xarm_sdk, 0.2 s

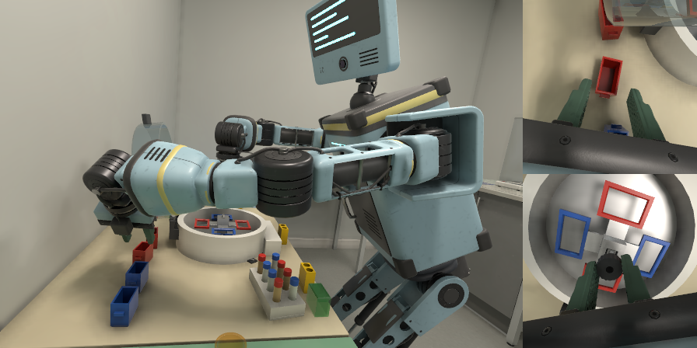R 497 20 129, 0 -1 -100, -64 77 -1, 28. L 669 214 83, 0 -57 -82, -100 -1 1, 45. Base. Camera 415 819 366, -3 -99 -17, -99 1 10
right.set_servo_cartesian([496.8, 19.8, 129.3, -179.7, -0.2, -140.0])
right.set_gripper_position(218)
left.set_servo_cartesian([669.0, 213.7, 83.4, 179.4, -34.7, -89.3])
left.set_gripper_position(345)
base.move(0.0, 0.0, 0.0)

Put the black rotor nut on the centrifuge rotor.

right.set_servo_cartesian([496.9, 21.8, 118.3, -179.6, -0.2, -140.0])
right.set_gripper_position(148)
left.set_servo_cartesian([668.8, 213.5, 83.6, 179.4, -34.7, -89.3])
base.move(-0.1, -0.1, 0.0)
